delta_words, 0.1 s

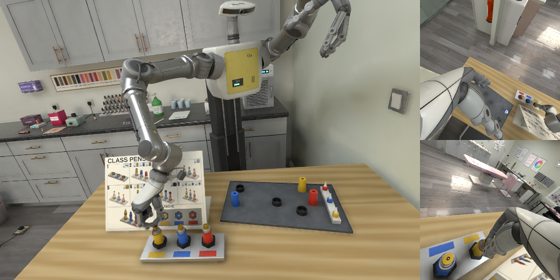R -243 497 504, 4 100 -8, -80 -2 -60, 0, tips 19 44 119, 20 54 120, 7 48 70, -11 46 62. L 252 6 606, -67 73 12, -52 -59 62, 104, tips 9 10 133, 25 -112 135, 6 -113 135, -11 -113 131. Base. Camera 593, -5 40 91, 99 12 0

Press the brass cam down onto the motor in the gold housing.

R right 1 down 18 away 1 tipaway 0t506525488i505477484m500501498r500500499 L left 1 down 1 near 1 tipaway 0 B500500500
